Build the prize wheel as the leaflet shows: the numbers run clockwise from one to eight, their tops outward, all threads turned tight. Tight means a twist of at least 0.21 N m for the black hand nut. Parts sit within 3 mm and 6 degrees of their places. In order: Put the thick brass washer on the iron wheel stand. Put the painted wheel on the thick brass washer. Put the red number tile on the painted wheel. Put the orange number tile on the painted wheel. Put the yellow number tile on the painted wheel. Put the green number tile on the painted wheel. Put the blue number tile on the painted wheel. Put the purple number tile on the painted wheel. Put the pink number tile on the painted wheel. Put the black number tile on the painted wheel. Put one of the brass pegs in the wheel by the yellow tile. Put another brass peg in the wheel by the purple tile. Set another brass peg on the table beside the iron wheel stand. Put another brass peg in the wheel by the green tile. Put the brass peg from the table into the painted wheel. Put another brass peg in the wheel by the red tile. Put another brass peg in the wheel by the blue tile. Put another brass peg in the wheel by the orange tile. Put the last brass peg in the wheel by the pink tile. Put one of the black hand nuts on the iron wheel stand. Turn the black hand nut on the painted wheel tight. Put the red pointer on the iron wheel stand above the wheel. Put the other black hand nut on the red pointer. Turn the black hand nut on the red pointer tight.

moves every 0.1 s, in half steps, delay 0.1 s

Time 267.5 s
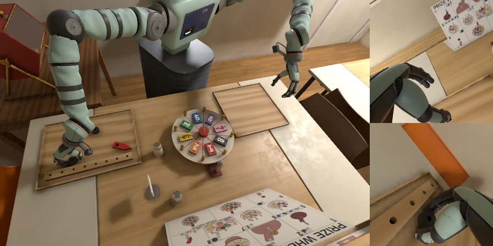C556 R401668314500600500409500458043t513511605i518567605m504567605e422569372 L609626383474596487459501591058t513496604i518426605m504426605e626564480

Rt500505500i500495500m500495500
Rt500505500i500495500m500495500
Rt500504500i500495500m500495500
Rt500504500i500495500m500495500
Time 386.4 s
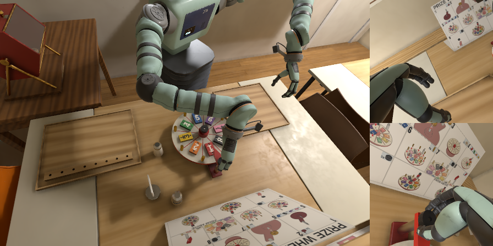C556 R544643307499600500475500403029t512518604i518559606m503559605e478601351 L609626383473596487459501591058t513496604i518426605m504426605e626564480

R498500504502402499500t501497500
R497500502499396498500
R497500502499394498500
R497500502501394497500
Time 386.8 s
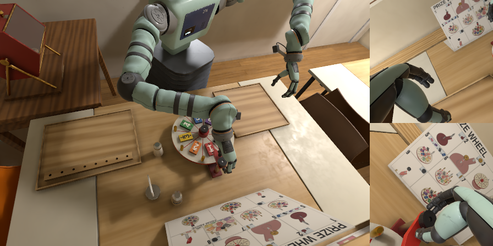C556 R544643308499600500543501410040t512513604i518565606m503565605e463601351 L609626383473596487459501591058t513496604i518426605m504426605e626564480

R496500500502396499500
R497500499502396499500
R498500501502394499500
R498500501501394497500
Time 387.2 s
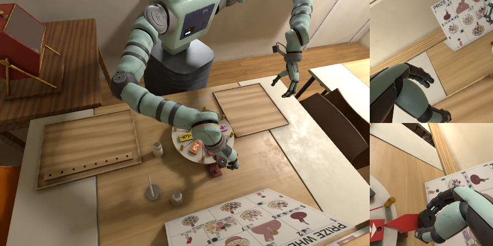C556 R544643308499600500595501468040t513513604i518566606m503565605e460603352 L609626383474596487459501591058t513496604i518426605m504426605e626564480

R499500503501402497500
R500500504502440499500
R500500504500478500500
hold
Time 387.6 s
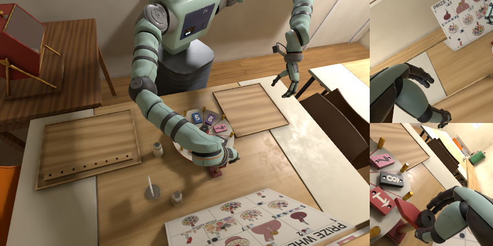C556 R544643308501600500595499532040t513513604i518566606m503565605e473605351 L609627383473596487459501591058t513496604i518426605m504426605e626564480

hold
Rt500503500i500497500m500497500
Rt500506500i500494500m500495500
Rm500495500
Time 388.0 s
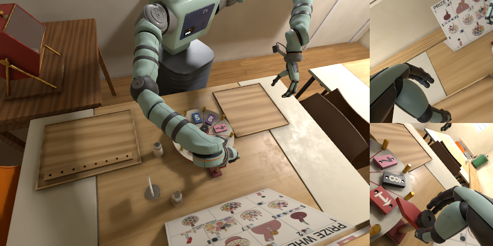C556 R544643308501600500594499534039t513514604i518565606m503565605e474604351 L609626383474596487459501591058t513496604i518426605m504426605e626564480

Rt500505500i500494500m500495500
Rt500499500i500494500m500495500
Ri500494500m500495500
Ri500499500m500494500
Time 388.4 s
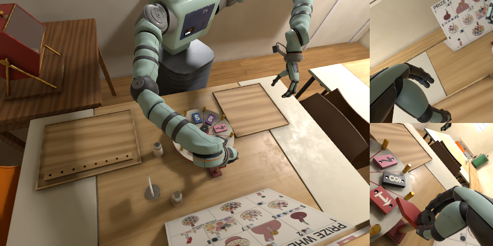C556 R543643308501600500594500534028t513518605i518558606m503559605e474604351 L609626383473596487459501591058t513496604i518426605m504426605e626564480

Rm500494500
Rt500504500i499496499m500499499
Rt501509498i499492498m501498498
Rt501514497i499489497m501496497
Rt501511497i500491497
R498500501500504500500t500510498
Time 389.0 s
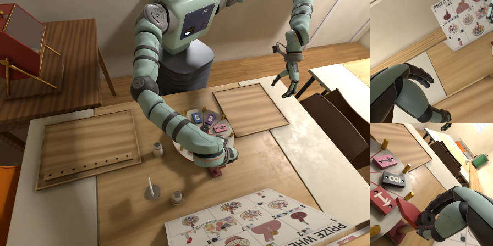C556 R544643308501600500594500534025t513519604i518556606m504556605e474604351 L609626383473596487459501591058t513496604i518426605m504426605e626564480

R498500501500522500500m500496499
R497500502500546500500t501512498i499491498m500495499
R496500500501578502500t501514497i499490497
R497502499500604500500t502515497i499488497m500494498
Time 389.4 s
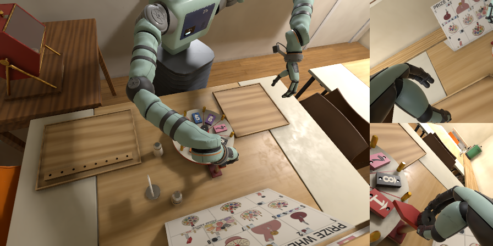C556 R544643308500600500599500517024t512519604i518555605m504556605e469605351 L609626383473596487459501591058t513496604i518426605m504426605e626564480

R498502501499614498500i499487496m500493497
R499502503499614498500
R499502503499614498500
R498502501499616498500
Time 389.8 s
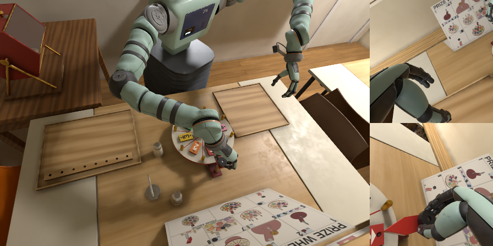C556 R544643308499600500580501440024t512520604i518555606m503556605e458600352 L609626383473596487459501591058t513496604i518426605m504426605e626564480

R498502501499616498500
R499502503498616501500
R501502502498616501500
R501500502498608501500
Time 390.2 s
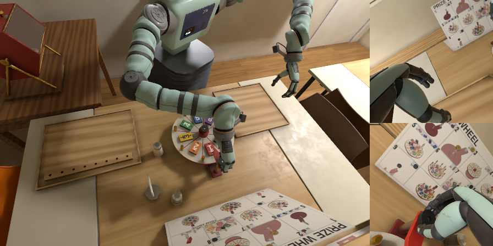C556 R544643307500600501506501400024t513520604i519556606m503556605e469600350 L609626383473596487459501591058t513496604i518426605m504426605e626564480

R499500503498568501500
hold
R499500503498504501500
hold
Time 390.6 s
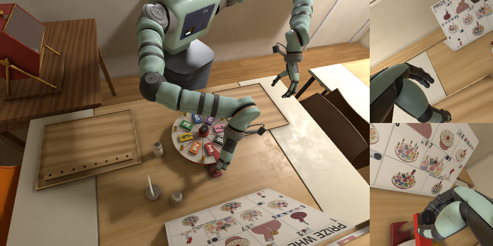C556 R544643307500600500456500410024t512520604i518555605m503556605e482600351 L609627383473596487459501591058t513496604i518426605m504426605e626564480

R500500504t502511498i499491498m500495499
Rt501504499i500497499m500498499
R502500503500496500500t500499500i500501500m500501500
R502500503500488500500t500498500
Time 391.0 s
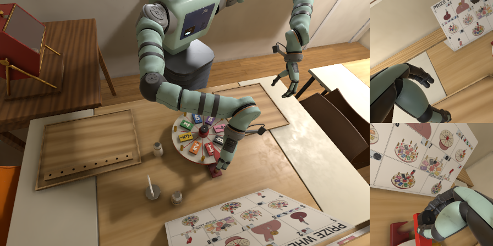C556 R544643307500600500456500410025t512519604i519556606m503557605e482600351 L609626383473596487459501591058t513496604i518426605m504426605e626564480

R501500502500476500500t500498500i500501500m500501500
R499502503500456500500t500497500i500502500m500502500
R499502503500434500500t500495500i500507500m500506500
R498500504500416500500i500508500m500507500
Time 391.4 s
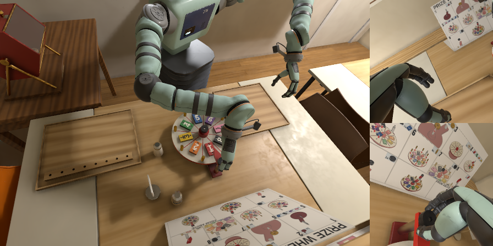C556 R544643307500600500481500402030t512517604i519558606m503559606e478600351 L609626383473596487459501591058t513496604i518426605m504426605e626564480

R498500504502402499500i499506500e426492501
R498502504502396499500m501502500
R497502502500394500500
R497500502501394497500
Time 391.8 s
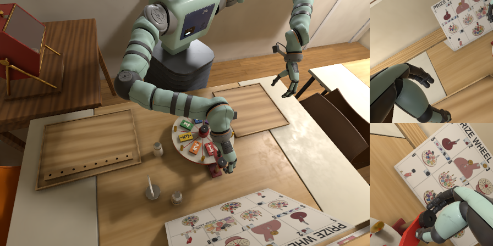C556 R544643308499600500552501415040t512513604i518565606m503565606e463599351 L609626383473596487459501591058t513496604i518426605m504426605e626564480

R497500502501394497500
R497500499501396497500
R497500499502396499500
R498500501502396499500
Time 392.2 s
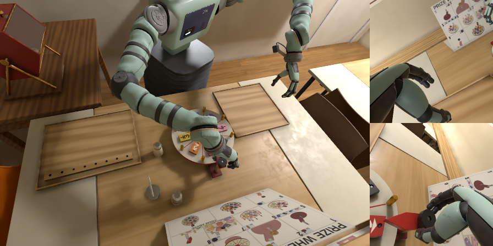C556 R543643308499600499597501477040t512513604i518565606m504565606e459601352 L609626383474596487459501591058t513496604i518426605m504426605e626564480

R499500503502402499500
R500500504502438499500
hold
R498500504500496500500
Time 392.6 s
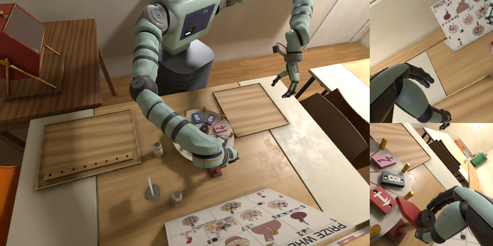C556 R544643308501600500594499533040t512513604i518565606m504565606e473604351 L609627383473596487459501591058t513496604i518426605m504426605e626564480

hold
hold
R501500502t501503500i500496500m500497500
Rt501506500i500494500m500494500
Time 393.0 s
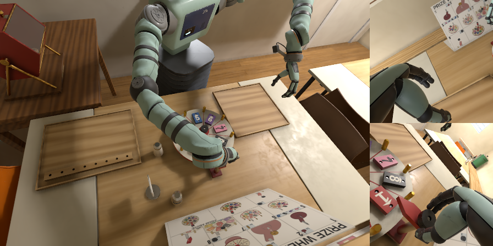C556 R543643308501600500594499534040t512513604i518565606m504565606e474604351 L609626383473596487459501591058t513496604i518426605m504426605e626564480

Ri500493500
Rt500505500i500493500m500494500
Rt500504500i500493500m500494500
Rt500499500i500498500m500494500
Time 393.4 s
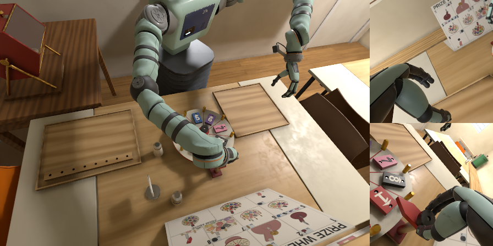C556 R544643308501600500594499534028t513518605i518558606m504558606e474604351 L609626383473596487459501591058t513496604i518426605m504426605e626564480

Rt500501500i500496499m500499500
Rt500507499i500493498m500498499
Rt501514497i500490497m500497498
Rt501516496i499489497m500496498
R498500501498504501500t501516496i499488497m500495498
R498500501498522501500m500494498
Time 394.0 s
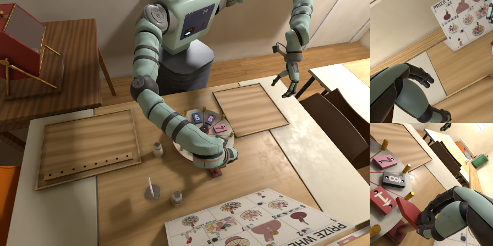C556 R544643308501600500594499534024t513519604i518556606m504556605e474604351 L609626383473596487459501591058t513496604i518426605m504426605e626564480

R498502501500546500500t501516496i499487496
R498502501500578500500t501517496
R498502501500602500500
R498502501500612500500
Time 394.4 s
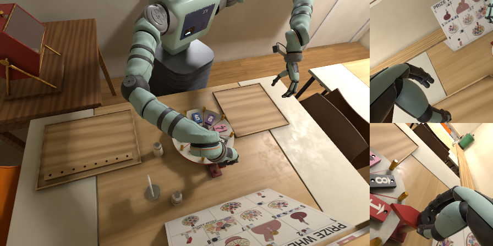C556 R544643308499600500600501499024t513520604i518556606m504556605e465603351 L609626383473596487459501591058t513496604i518426605m504426605e626564480

R498502501499614498500
R499502503499616498500
R500502500499616498500
R500502500497616499500
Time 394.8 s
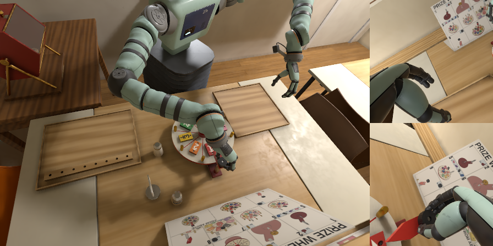C556 R544643308500600501565501424024t512521604i518556606m504557605e459598351 L609626383473596487459501591058t513496604i518426605m504426605e626564480

R498502501498616501500
R498502501498616501500
R500500500498608501500
R501500502498566504500
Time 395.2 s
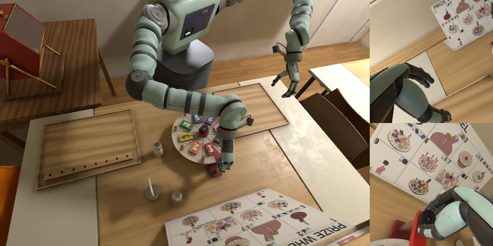C556 R544643307501600501484501401024t513520605i518556606m504556605e474598350 L609627383473596487459501591058t513496604i518426605m504426605e626564480

R499500503498524504500
hold
Rt504516495
R499500503500500500500t503512497i500490497m500495498
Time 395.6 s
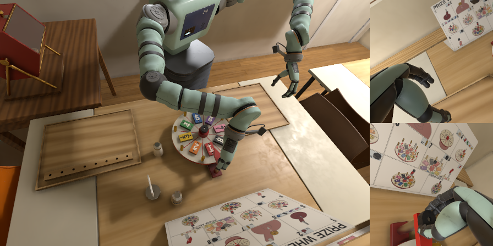C556 R544643307500600500456500410024t511520605i518556606m504557605e482598351 L609626383473596487459501591058t513496604i518426605m504426605e626564480

R499500503500498500500t501504499i500497499m500498499
R499500503500496500500t500499500i500501500m500501500
R500500504500488500500i499501500m500501500
R499500503500478500500t500498500i499502500m500502500
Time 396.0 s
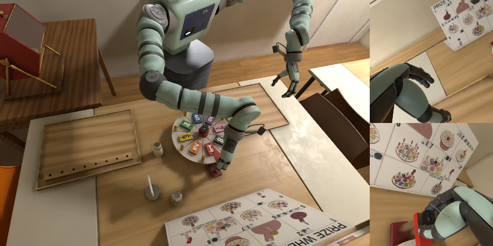C556 R544643307500600500457500410026t512519604i518557606m503557605e482598350 L609626383473596487459501591058t513496604i518426605m504426605e626564480

R498500504500456500500t500498500i500502500m500502500
R498502504500434500500t500494500i500506500m500505500
R497502502502410499500i500507500m500506500
R498502501502394499500t501497500
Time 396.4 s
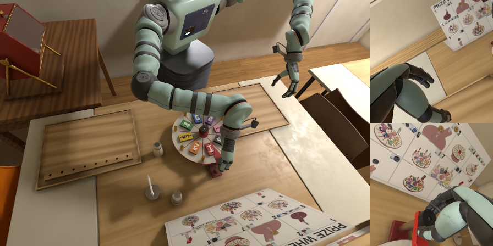C556 R544643308499600500488500401032t512516604i518560606m503561606e474599350 L609626383473596487459501591058t513496604i518426605m504426605e626564480

R498500501502386499500i500502500
R497500502501384497500
R497500502501384497500
R497498499501384497500
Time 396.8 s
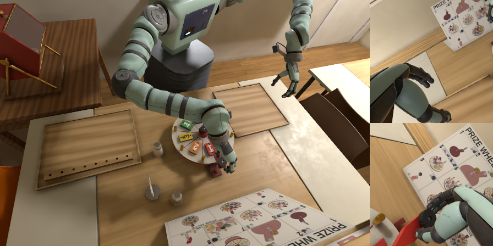C556 R544643308499600501566501425040t512513604i518565606m503565606e459599351 L609626383473596487459501591058t513496604i518426605m504426605e626564480

R499500498501386497500
R500500500501394497500
R500500504501432497500
R500500504501474497500
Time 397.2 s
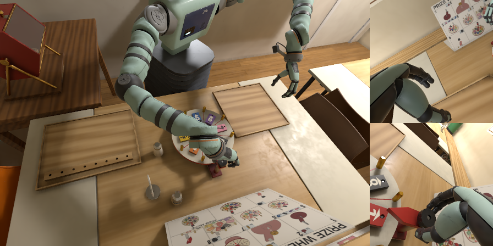C556 R543643307499600500600501499039t513513604i518565606m503565606e464603351 L609626383474596487459501591058t513496604i518426605m504426605e626564480

hold
hold
Rt500503500i500495499m500497499
Rt500505500i500493499m500494499
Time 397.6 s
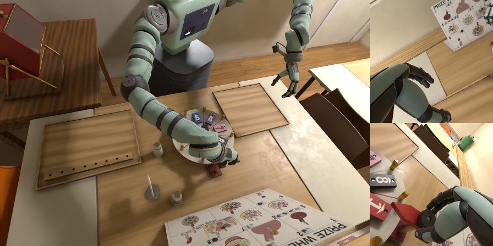C556 R544643308501600500599499510039t513513604i518565606m503565606e467604351 L609626383474596487459501591058t513496604i518426605m504426605e626564480

Rt500505500m500495500
Rt500505500i500495500m500496500
Rt500504500i500496500m500496500
Rt500499500i500496500m500495500
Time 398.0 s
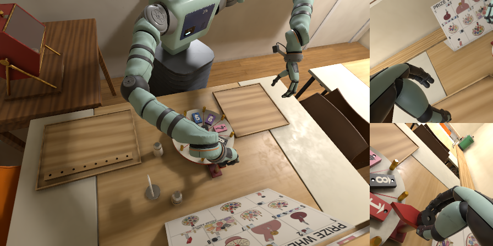C556 R544643308501600500599499510028t513518605i518558605m503559605e467604351 L609626383473596487459501591058t513496604i518426605m504426605e626564480

Ri500501500
Rt500502500i500499500m500501500
Rt501514497i500493498m500498499
Rt502522494i500486496m500495498
R499500503500502500500t502519495i500488497m500494498
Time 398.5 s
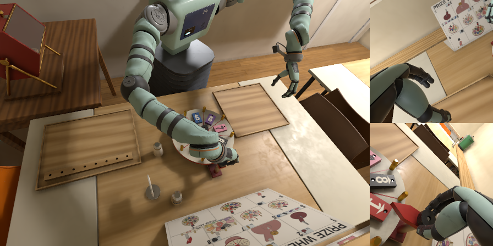C556 R544643308501600500599499510025t513519604i518557605m503557605e467604351 L609626383473596487459501591058t513496604i518426605m504426605e626564480

R499500503500516500500t502520494i499486496m500493498
R499500503500534500500t502520494
R499500503500556500500t503522493i499485495m501493497
R498500501500572500500t504523493i499485495
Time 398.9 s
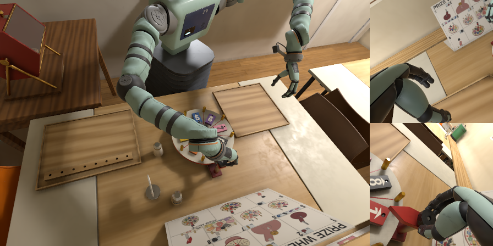C556 R544643308500600500600500491023t511520604i518556605m503556605e463603351 L609626383473596487459501591058t513496604i518426605m504426605e626564480

R498500501500580500500t505525491i499483494m501492497
R499500503500580500500t507528490i498482493m500491497
R501500502500580500500t508529489i498481493m500490496
R500500500500576500500t510528489
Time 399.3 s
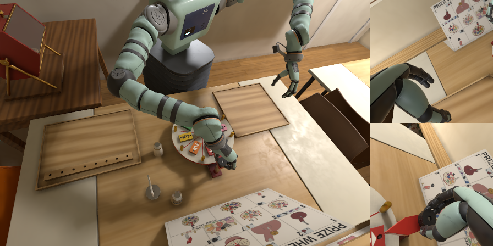C556 R544643308500600500578500438022t507521604i519555605m504557605e458598352 L609626383473596487459501591058t513496604i518426605m504426605e626564480

R500498500499548498500
R497498499499518498500t514529489m500489496
hold
hold
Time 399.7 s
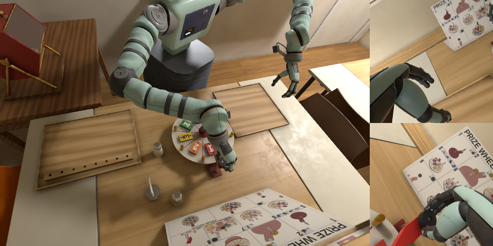C556 R544643308501600500558499418022t505521604i520554605m504556605e459597351 L609626383473596487459501591058t513496604i518426605m504426605e626564480

R498500501500514500500t516529489
R499502498500524500500
Rt517530488
R498500501501506502500
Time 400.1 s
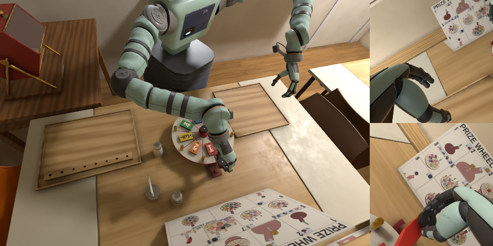C556 R544643307501600500550499413022t506521604i520554605m504556605e460597351 L609626383473596487459501591058t513496604i518426605m504426605e626564480

Rt519530488
hold
R498502501500504500500
R500502500500514500500t519531487i497482492
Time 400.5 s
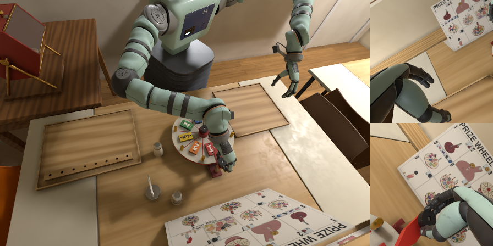C556 R544643307500600500549500413022t507521604i520554605m504556605e461597351 L609626383473596487459501591058t513496604i518426605m504426605e626564480

R500502500500524500500
R500502500500518500500
hold
hold
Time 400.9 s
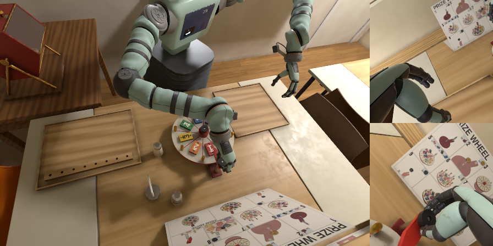C556 R544643307500600500540500408022t507520604i521554605m504556605e462598351 L609626383473596487459501591058t513496604i518426605m504426605e626564480

R500502500500516500500
R500502500500524500500
R500502500500518500500
hold
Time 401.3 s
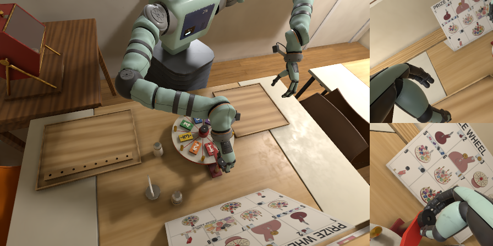C556 R544643307500600500531500405022t507520604i521554605m504556605e464598350 L609626383473596487459501591058t513496604i518426605m504426605e626564480

Ri496481492m499491496
hold
Rt512524492i497484494m500493497
Rt506509499i500495499m501498500
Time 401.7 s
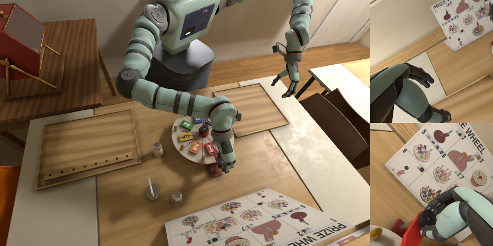C556 R544643307500600500530500405022t507520604i519554605m503555604e464598350 L609626383473596487459501591058t513496604i518426605m504426605e626564480

Rt501500500i501500500m501501500
Rt501499500i501501500m501502500
Rt501499500i501502500m500502500
Rt502498500i501502500m500503500
Rt503495500i500506500m500506500
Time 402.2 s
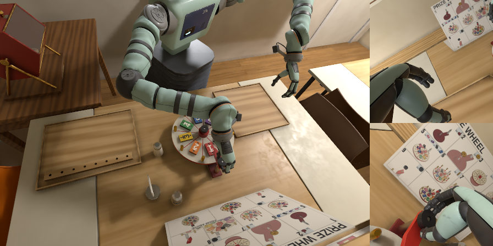C556 R544643307500600500529500404026t506518604i521556605m504557605e465598350 L609626383473596487459501591058t513496604i518426605m504426605e626564480

Rt505490500i498512500m500511500
Rt506486500i498516501m500515501
Ri498514500m500513500
Ri498509500
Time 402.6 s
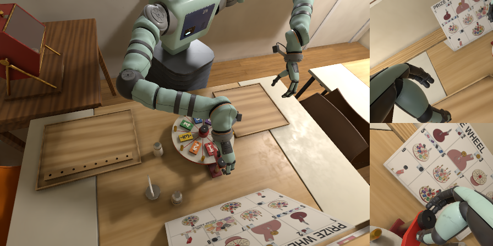C556 R544644307500600500529500404046t510509604i520567605m504568605e465598350 L609626383473596487459501591058t513496604i518426605m504426605e626564480

Rt501498500
hold
hold
R499498503
R499490503
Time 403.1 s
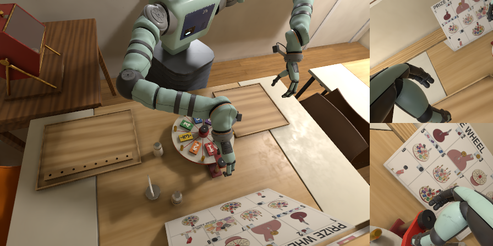C556 R544644307500600500529500404061t513503604i518576605m504576605e465598350 L609626383473596487459501591058t513496604i518426605m504426605e626564480

R499480503
R498474501
R494468501
R474464507
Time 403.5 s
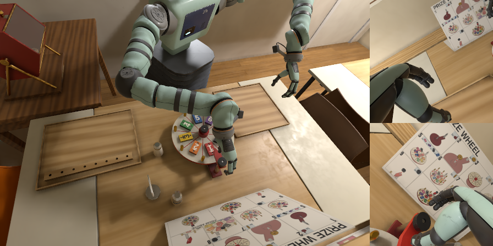C556 R544639307500600500529500404061t513503604i518576605m504576605e465596350 L609626383473596487459501591058t513496604i518426605m504426605e626564480

R447464514
R418470520
R396476526500500500500
R383480527
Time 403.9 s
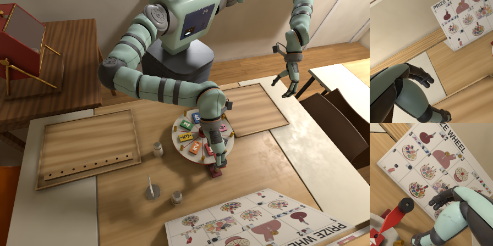C556 R530632310500600500529499404061t513503604i518576605m504576605e454590352 L609626383473596487459501591058t513496604i518426605m504426605e626564480

R380484530
R380484530
R377484529501498502500
R377484529
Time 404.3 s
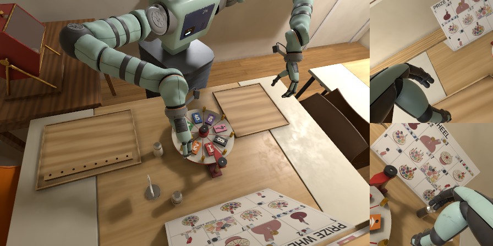C556 R504628316500600499529499404061t513503604i518576605m504576605e431573364 L609626383473596487459501591058t513496604i518426605m504426605e626564480

R382484530e459396598
R400486524503500501500e473428582
R423490517
R457496510
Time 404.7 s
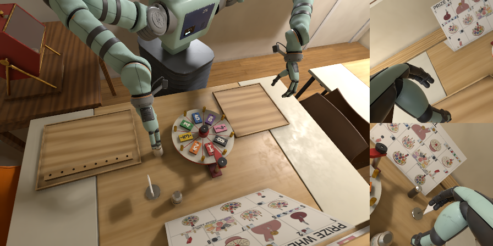C556 R481624321500600499530499405061t513503604i518576605m504576605e421552384 L609626383473596487459501591058t513496604i518426605m504426605e626564480

hold
hold
hold
hold
